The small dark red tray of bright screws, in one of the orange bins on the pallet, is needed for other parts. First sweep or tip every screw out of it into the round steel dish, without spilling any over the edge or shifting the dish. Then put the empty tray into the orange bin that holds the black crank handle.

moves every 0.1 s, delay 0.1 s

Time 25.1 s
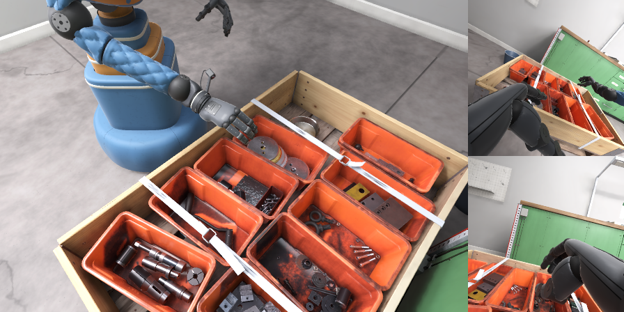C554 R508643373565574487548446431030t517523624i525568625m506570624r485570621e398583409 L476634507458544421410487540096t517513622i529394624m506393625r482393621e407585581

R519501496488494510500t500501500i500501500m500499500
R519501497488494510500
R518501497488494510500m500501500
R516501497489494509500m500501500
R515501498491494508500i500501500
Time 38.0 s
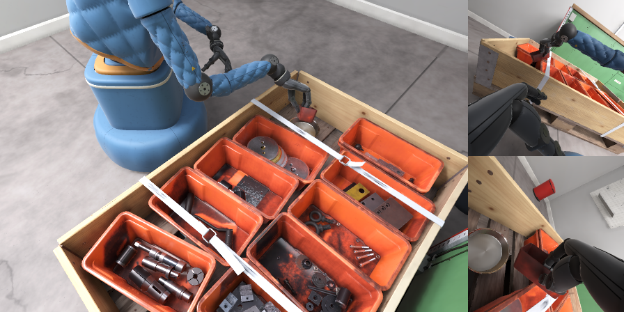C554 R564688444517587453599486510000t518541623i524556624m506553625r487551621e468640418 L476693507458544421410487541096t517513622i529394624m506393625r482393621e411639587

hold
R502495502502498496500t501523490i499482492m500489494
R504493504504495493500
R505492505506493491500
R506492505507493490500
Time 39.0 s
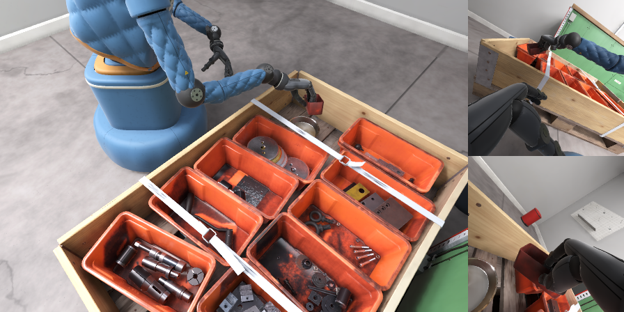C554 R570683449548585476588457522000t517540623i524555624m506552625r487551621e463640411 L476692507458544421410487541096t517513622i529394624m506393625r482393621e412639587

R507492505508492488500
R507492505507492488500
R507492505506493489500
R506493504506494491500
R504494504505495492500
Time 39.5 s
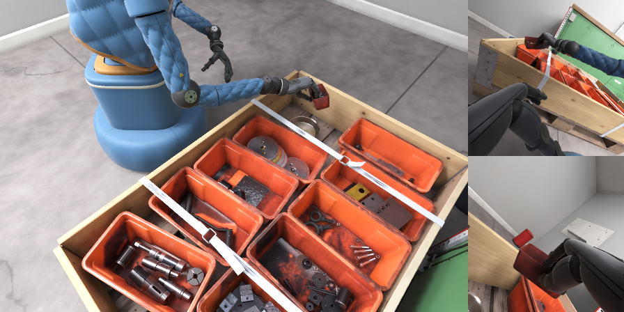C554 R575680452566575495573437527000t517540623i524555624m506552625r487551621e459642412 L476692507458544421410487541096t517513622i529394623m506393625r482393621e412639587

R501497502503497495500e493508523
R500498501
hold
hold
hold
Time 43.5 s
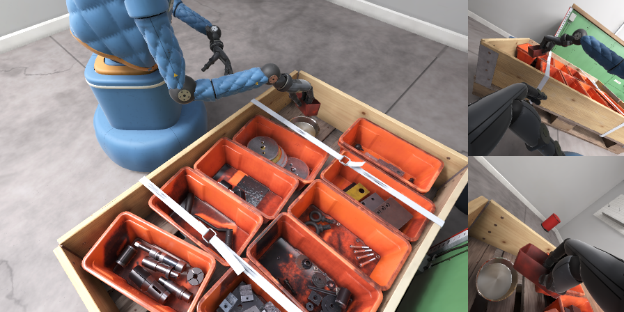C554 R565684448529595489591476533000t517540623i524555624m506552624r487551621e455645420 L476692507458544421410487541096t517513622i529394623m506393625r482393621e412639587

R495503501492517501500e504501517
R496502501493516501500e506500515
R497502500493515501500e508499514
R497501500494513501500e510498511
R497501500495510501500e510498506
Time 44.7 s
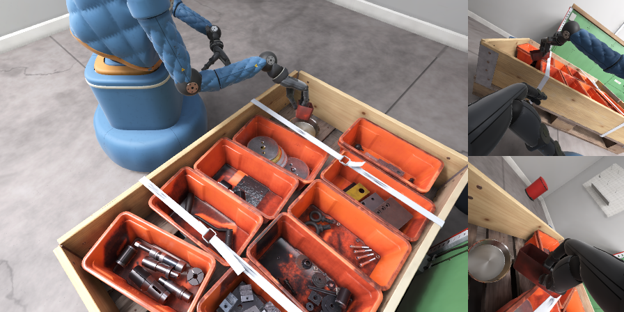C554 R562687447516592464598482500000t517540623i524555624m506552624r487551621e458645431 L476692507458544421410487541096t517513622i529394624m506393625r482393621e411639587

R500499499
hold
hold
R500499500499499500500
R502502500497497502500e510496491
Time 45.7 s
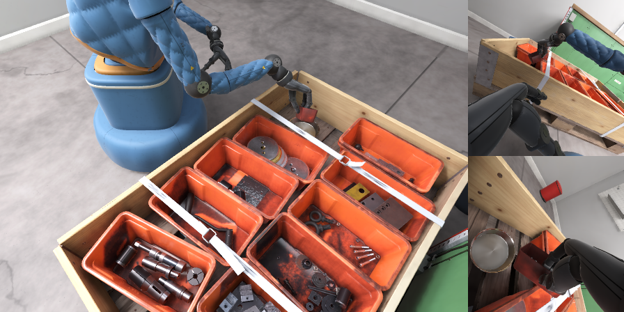C554 R565691445513587453599494516000t517540623i524555624m506552624r487551621e467641424 L476692507458544421410487541096t517513622i529394623m506393625r482393621e412639587

R509508499489486507500
R509508499489486506500t502523490r500499500
R510507500490486505500
R510507500490486505500
R509506501490485505500r500497499
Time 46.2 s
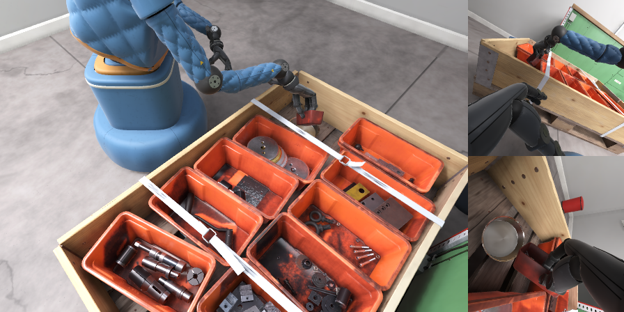C554 R571697444517578439591512540000t517540623i524555624m506552625r487552621e476637423 L476692507458544421410487541096t517513622i529394624m506393625r482393621e411639587

R509505502490484504500
R509504502491484503500
R509504503491485503500
R508505503491485503500
R508504504491484503500
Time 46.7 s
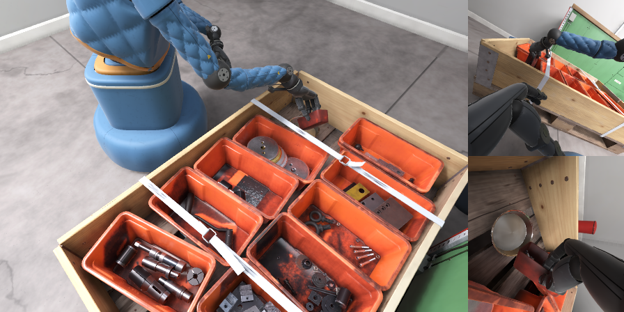C554 R577700445531567432574528561000t517540623i524554624m506552625r487551621e483633424 L476692507458544421410487541096t517513622i529394623m506393625r482393621e411639587

R508504504491484503500
R509504505491484503500
R509504505491484503500
R508504505492484503500
R507503506492484503500
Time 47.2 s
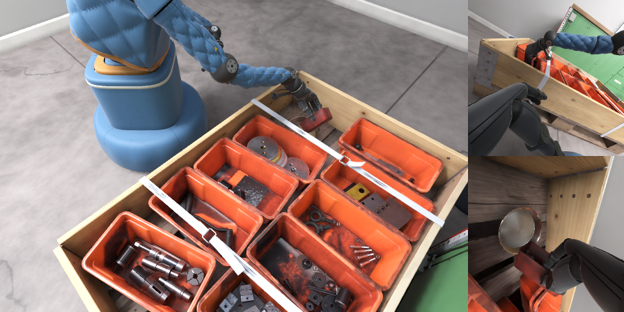C554 R582704448548557433551544574000t517540623i524554624m506552624r487551621e488629428 L476693507458544421410487541096t517513622i529394623m506393625r482393621e411639587

R506501507492483502500
R505501507492483501500
R505500507492483501500
R504499508492483501500
R503499508492484500500
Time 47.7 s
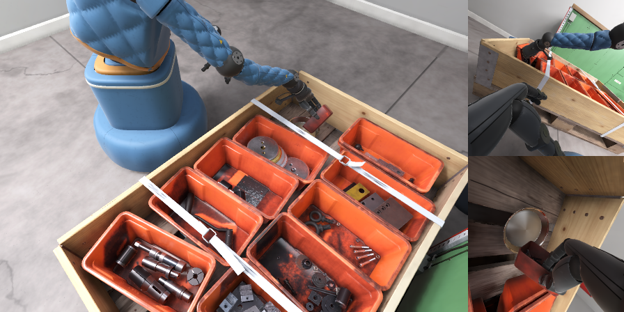C554 R586706451564550442527556578000t517540623i524554624m506552624r487551621e493626431 L476693507458544421410487541096t517513622i529394623m506393625r482393621e411639587

R502499509492484500500
R501498509491483499500
R500498509491483498500
R499499509492484498500
R499498510492484498500
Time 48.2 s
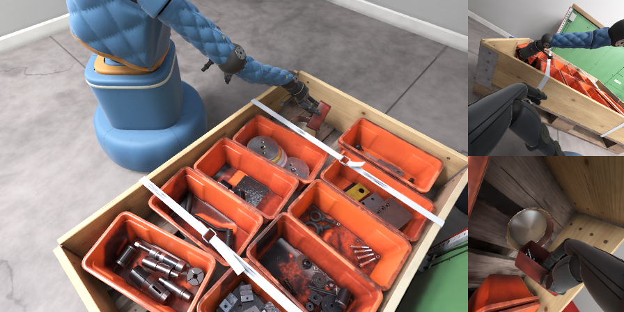C554 R589706458582540460502570572000t517540623i524554624m506552624r487551621e494624432 L476692507458544421410487541096t517513622i529394623m506393625r482393621e411639587

R498499509491485497500
R497499509491485495500
R496499510491485494500
R495499509491487493500
R494499508492489492500
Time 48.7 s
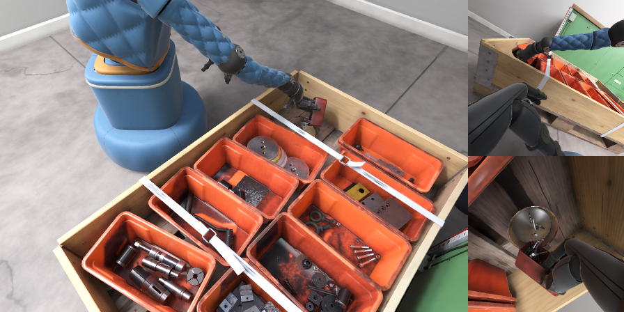C554 R589706463593528478490580559000t517540623i524554624m506552624r487551621e494624433 L476692507458544421410487541096t517513622i529394623m506393625r482393621e411639587

R493499508493491492500
R494497507494493491500
R494495506495495490500
R493493504495497489500
R492490504496498489500
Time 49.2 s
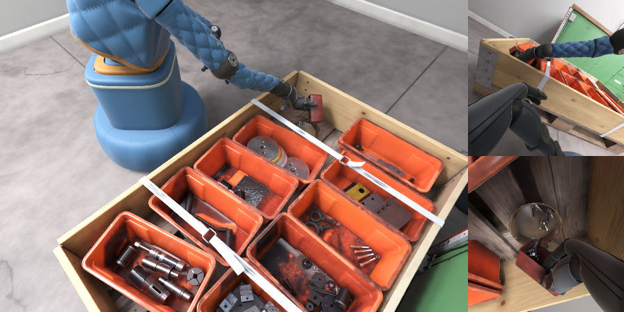C554 R586705468599509491497589546000t517540623i524554624m506552624r487551621e488630433 L476692507458544421410487541096t517513622i529394624m506393625r482393621e411639587

R492487504496498488500
R492485502496498488500
R491485502497499488500
R492486501498499489500
R493488501498499491500
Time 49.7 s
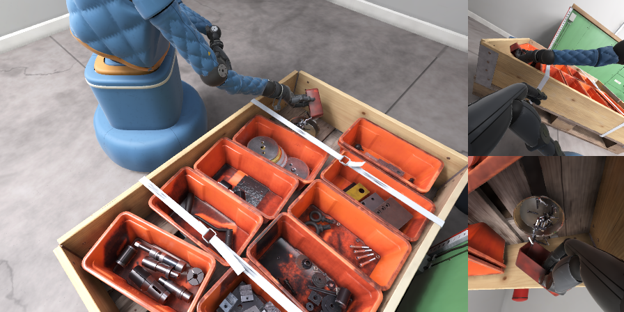C554 R582699469599489493513590541000t517540623i524554624m506552624r487551621e480636432 L476692507458544421410487541096t517513622i529394623m506393625r482393621e411639587

R496492501498499494500
hold
R499497500
hold
hold
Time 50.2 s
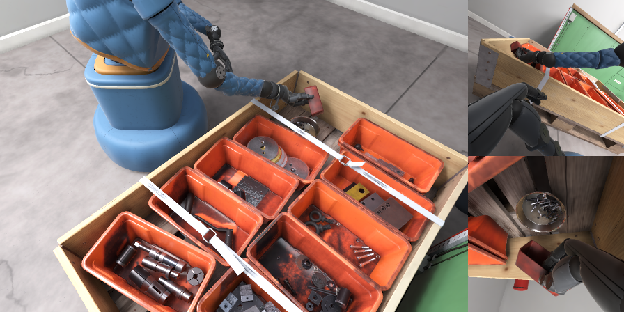C554 R581697470598480495520590540000t517540623i524554624m506552624r487551621e478637431 L476693507458544421410487541096t517513622i529394624m506393625r482393621e411639587

hold
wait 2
R499497500
hold
hold
R501491496504504505500
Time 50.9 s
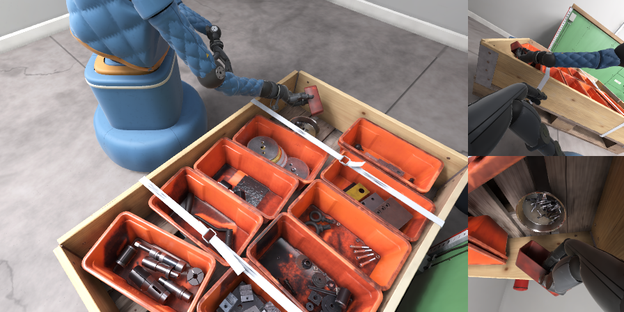C554 R581696470598480495520590540000t517540623i524554624m506552624r487551621e478637430 L476692507458544421410487541096t517513622i529394624m506393625r482393621e411639587

R504483493508507509500
R506479492510508511500
R507478491511510512500
R507477489512511514500
R507476487514512514500
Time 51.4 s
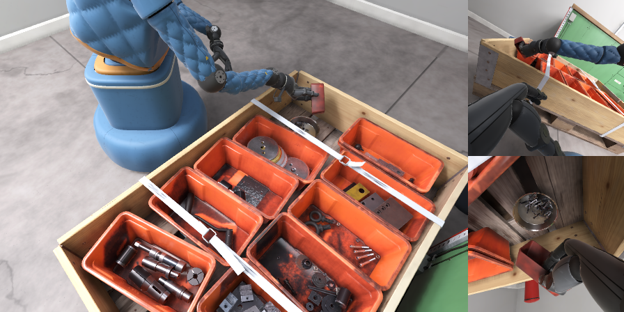C554 R583690466598498481512586550000t517540623i524554624m506552624r487551621e479635423 L476692507458544420410487541096t517513622i529394624m506393625r482393621e411639587

R506476485515514514500
R503478484517515512500
R500480482518517508500
R497483478518519504500
R494485476518520501500
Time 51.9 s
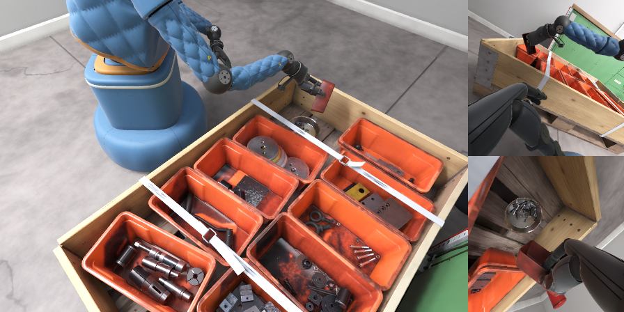C554 R585678456585531458511568572000t517540623i524554624m506552624r487551621e484630415 L476693507458544421410487541096t517513622i529394623m506393625r482393621e411639587

R490488475519521497500
R488489473519523494500
R486491472518524493500
R485492472518524492500
R485492471518525491500
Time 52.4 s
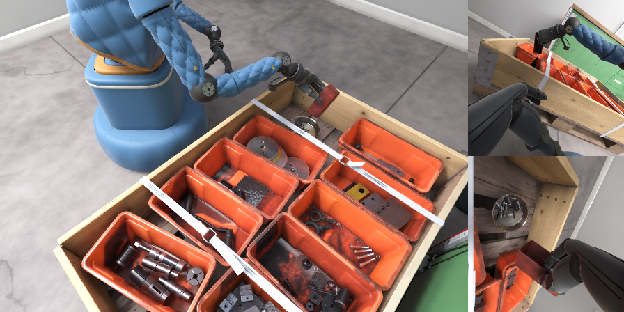C554 R580674442568543441544541580000t517540623i524554624m506552624r487551621e473636412 L476692507458544421410487541096t517513622i529394623m506393625r482393621e411639587

R485492470518525491500
R484492470518525491500
R484493471518525491500
R485493471517525491500
R485493471516524492500e486506510
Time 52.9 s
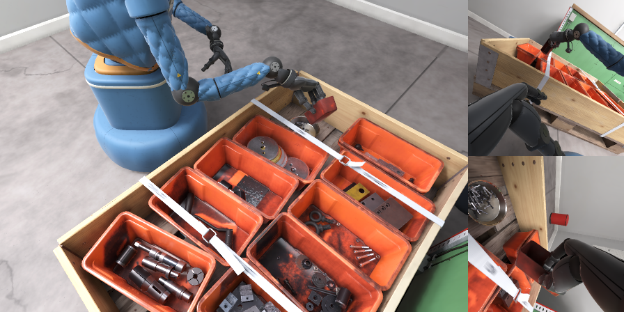C554 R571671425545558432581505558000t517540623i524554624m506552624r487551621e458643416 L476692507458544421410487541096t517513622i529394624m506393625r482393621e412639587

R484494472516523492500t502523490i499483492m500490495r500498499e490502498
R484495472516522492500e491501497
R484496472515521492500e490501499
R483496473514521492500e490501498
R481497472513520492500e488502501
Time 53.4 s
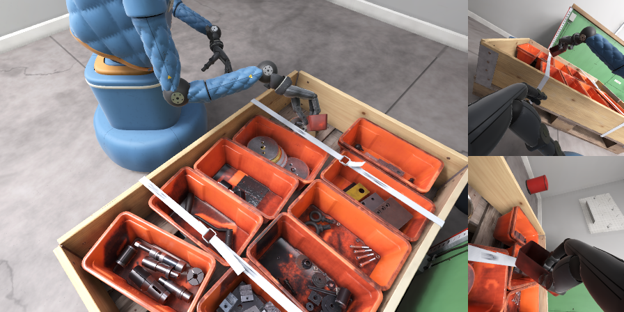C554 R561669408525575438597478512000t517540623i524554624m506552624r487551621e451645417 L476692507458544421410487541096t517513622i529394624m506393625r482393621e412639587

R478498472512519491500e485503503
R475500471511518491500e482501496
R471502471509518491500e479501496
R468504470507517490500e475502502
R465505471506516490500e472500501
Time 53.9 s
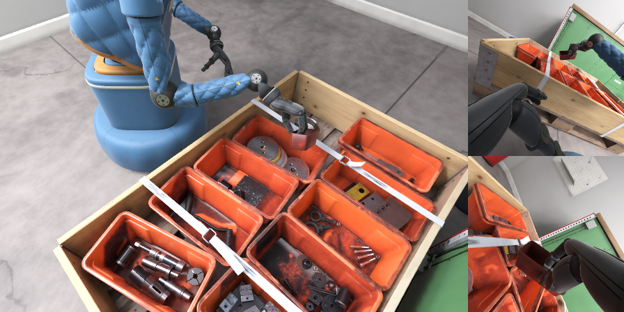C554 R547670392518584448589464472000t517540623i524554624m506552624r487551621e441646416 L476692507458544421410487541096t517513622i529394623m506393625r482393621e412639587

R462506470505516490500e470497495
R460506470504515490500e469497498
R459508469503515491500e469496502
R458508469502515490500e470494497
R458508469502515490500e472493499
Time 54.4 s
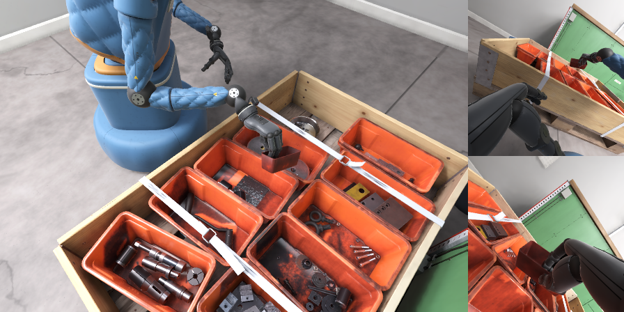C554 R529674377518585450572454448000t517540623i524554624m506552624r487551621e423645415 L476692507458544421410487541096t517513622i529394624m506393625r482393621e412639587

R458508469502515490500e474493502
R458508470503515490500e476491497
R458509470503515490500e478492499
R459508470502514490500e481493502
R460507471502514491500e482492496
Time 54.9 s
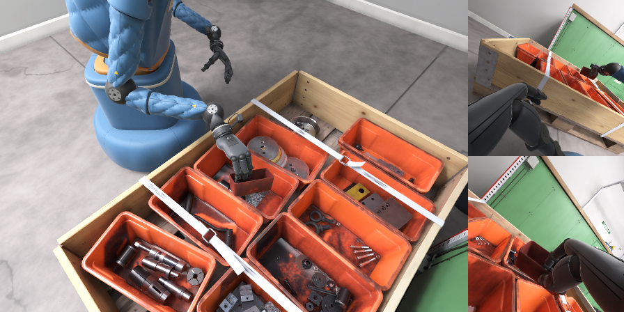C554 R504680358521584449541445427000t517540623i524554624m506552624r487550621e408640414 L476692507458544421410487541096t517513622i529394623m506393625r482393621e412639587

R462507473502513491500e486493497
R469505478502511492500e491496502
R482502488501506496500
hold
hold
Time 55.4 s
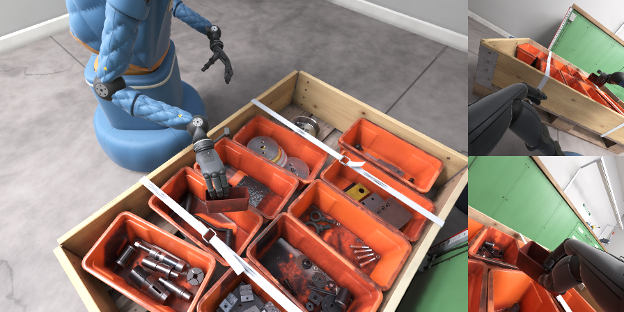C554 R489683347522583448521444420000t517540623i524554624m506552624r487550621e400636414 L476692507458544421410487541096t517513622i529394624m506393625r482393621e412639587

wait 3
R500499501
hold
hold
R500502500504500500500
R500505500509500500500
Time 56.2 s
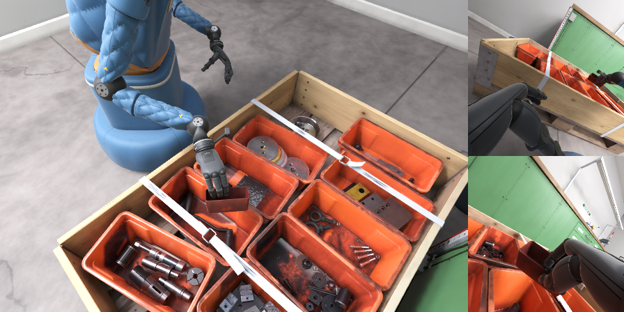C554 R489684347522583449521445419000t517540623i524554624m506552624r487550621e400637414 L476692507458544421410487541096t517513622i529394623m506393625r482393621e412639587

R498510499512500500500
R497516497514500500500
R497525494515501500500
R497532492514500500500
R496539488511500500500e512500484
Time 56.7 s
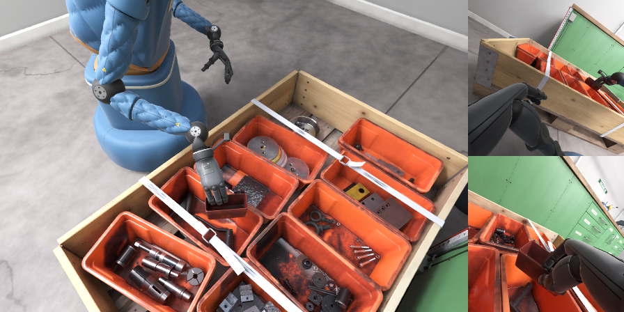C554 R488695346521593471521466408000t517540623i524554624m506552624r487550621e401635409 L476692507458544421410487541096t517513622i529394623m506393625r482393621e412639587

R494543485509500500500
R495540487506500499500
R496535490504500499500
R498530494503500500500
R499524497503500500500
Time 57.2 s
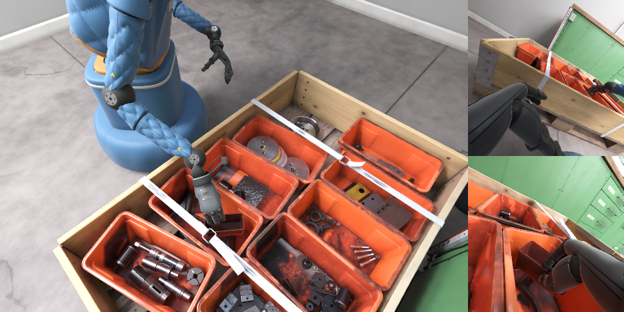C554 R486715340522596483521478405000t517540623i524554624m506552624r487550621e410637404 L476692507458544421410487541096t517513622i529394624m506393625r482393621e412639587

R500518500
R501514501501500500500
R501510503
R502507503
R502504503
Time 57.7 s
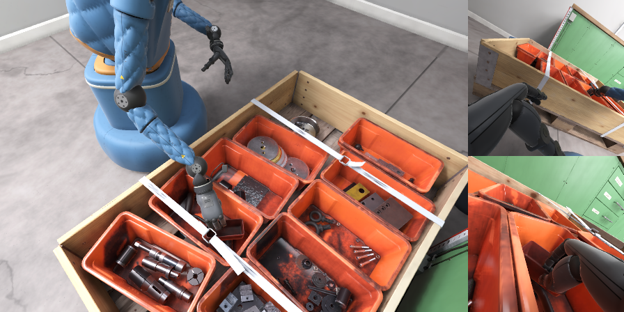C554 R487726340522597486521482404000t517540623i524554624m506552624r487550621e417640405 L476692507458544421410487541096t517513622i529394623m506393625r482393621e412639587

R502502503
hold
hold
hold
hold
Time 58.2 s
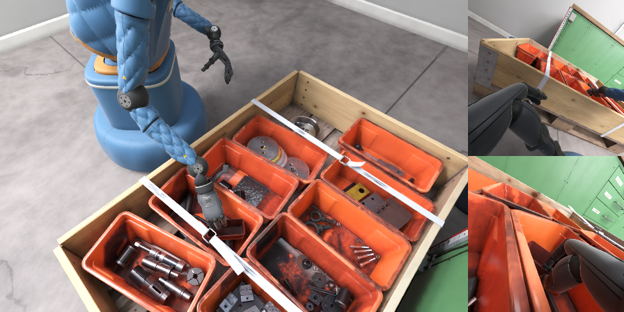C554 R487728341521597486521482404000t517540623i524554624m506552624r487550621e419641406 L476692507458544421410487541096t517513622i529394623m506393625r482393621e412639587

R499500501t501512496i499491496m500495497r500499500
Rt500501500i500499500m500499500r500499500
Rt500499500i500501500m500501500r500501500
R500499500t500499500i500502500m500502500r500502500
R500498500t500498500i500502500m500502500r500503500
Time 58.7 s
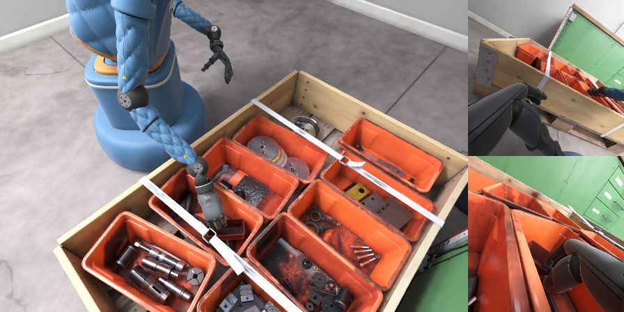C554 R487728341522597486521481404000t518538624i524556625m506553625r487551621e419641407 L476692507458544421410487541096t517513622i529394623m506393625r482393621e412639587

R500496500t500498500i500502500m500503500r500504500
R499491500t499491500i501509500m500510500r499513500e495497496
R499486501499500500500t499487500i501513500m500511499r498518501e491496497
R499481501497501499500t500483500i502516500m500514500r498519500e490497501
R500477502495501499500t500482500i502517500m500515500r498518500e489499506
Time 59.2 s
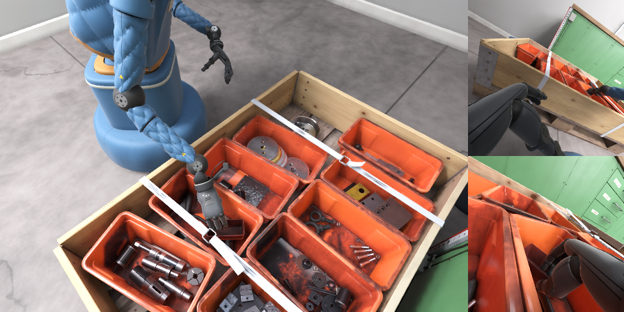C554 R487724341522597485521481404022t517527624i525567625m506564624r486567622e416640406 L476692507458544421410487541096t517513622i529394623m506393625r482393621e412639587

R501471504491502498500t500482500i502518500m500517501r499512500e488501514
R501465506488502497500t500485500i501515500m500519500r499513500
R500461507486503496500i501508500r499510500e487502521
R499459508484503496500e486498513
R499457511483503496500i500501500e483494504
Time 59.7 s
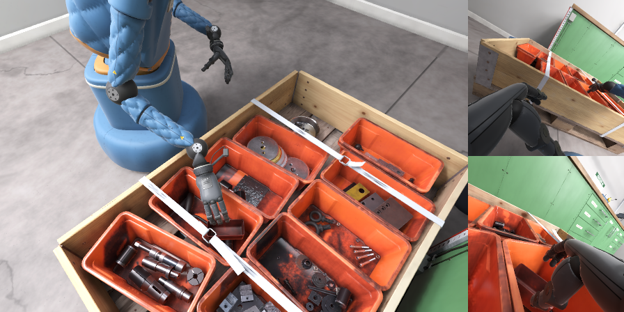C554 R487706343525590465515461409068t517505624i527589625m506589625r484588621e409640413 L476692507458544421410487541096t517513622i529394624m506393625r482393621e412639587

R497456514484503496500e482492499
R495456518485503496500e482492501
R493456521485502496500e483491501
R492457522485502496500e485491501
R493459520486502497500e488494503
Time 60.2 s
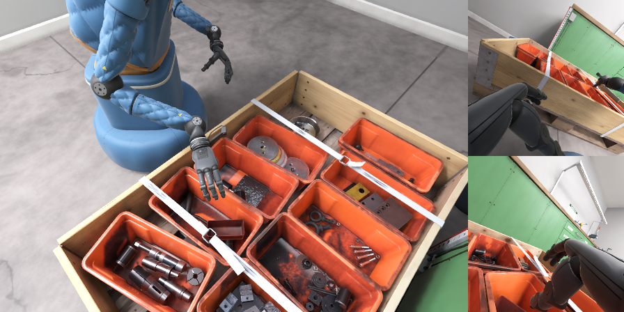C554 R485682351529574440507436424070t517504624i527590625m506590624r484590621e398636415 L476692507458544421410487541096t517513622i529394623m506393625r482393621e412639587

R494465517488502497500e491494497
R495473514491502498500e494495494
R497484508495501499500e498497497
Re500500499
R499498500
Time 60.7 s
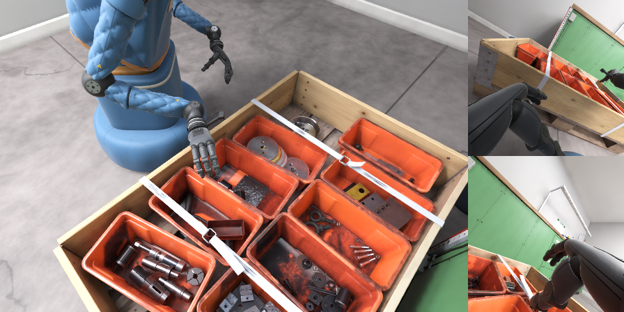C554 R483668358530563428502424435070t517504624i527590625m506590624r484590621e393632414 L476692507458544421410487541096t517513622i529394624m506393625r482393621e412639587

hold
hold
hold
hold
hold
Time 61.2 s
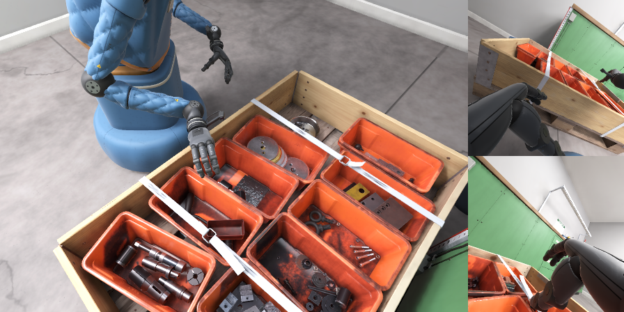C554 R482668358529563428503424435070t517504624i527590625m506590624r484590621e393632414 L476692507458544421410487541096t517513622i529394623m506393625r482393621e412639587

hold
hold
hold
hold
hold
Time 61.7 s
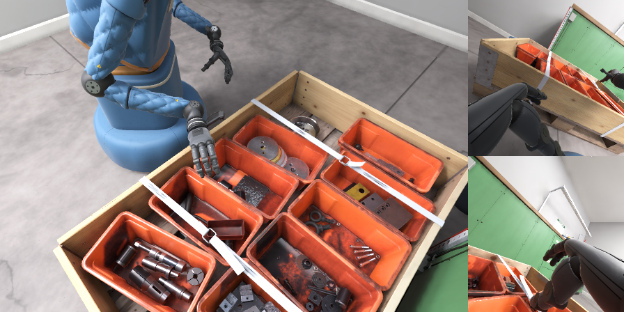C554 R482668358530563428503424435070t517504624i527590625m506590624r484590621e393632414 L476692507458544421410487541096t517513622i529394624m506393625r482393621e412639587

done
